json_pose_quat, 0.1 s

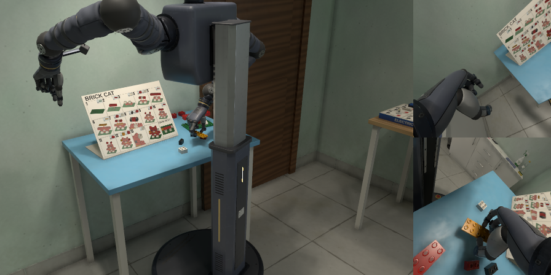R 187 -196 47, 1 0 -100, 15 99 0, 17, tips 17 24 108, 18 65 108, 7 45 63, -10 43 56, -22 42 51. L 290 449 373, 0 0 -100, -94 34 0, 31, tips 15 -15 124, 15 -78 125, 6 -43 74, -10 -40 66, -21 -40 59. Base. Camera -777 1125 722, 52 -76 -39, -82 -57 -1
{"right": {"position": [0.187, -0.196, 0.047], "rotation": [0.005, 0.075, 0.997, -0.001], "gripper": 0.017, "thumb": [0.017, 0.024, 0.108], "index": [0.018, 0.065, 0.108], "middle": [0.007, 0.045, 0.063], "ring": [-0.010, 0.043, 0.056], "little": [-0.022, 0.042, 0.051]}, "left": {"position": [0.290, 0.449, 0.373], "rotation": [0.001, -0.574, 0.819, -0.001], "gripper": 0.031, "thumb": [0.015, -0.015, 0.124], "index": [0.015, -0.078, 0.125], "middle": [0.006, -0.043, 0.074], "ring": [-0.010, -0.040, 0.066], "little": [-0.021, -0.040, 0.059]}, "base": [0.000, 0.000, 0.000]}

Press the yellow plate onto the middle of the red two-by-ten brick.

{"right": {"position": [0.206, -0.221, 0.061], "rotation": [0.001, -0.008, 1.000, -0.002], "gripper": 0.002, "thumb": [0.016, 0.030, 0.104], "index": [0.020, 0.054, 0.102], "ring": [-0.010, 0.043, 0.055], "little": [-0.021, 0.042, 0.050]}, "left": {"position": [0.291, 0.449, 0.373], "rotation": [0.001, -0.573, 0.819, -0.001]}}
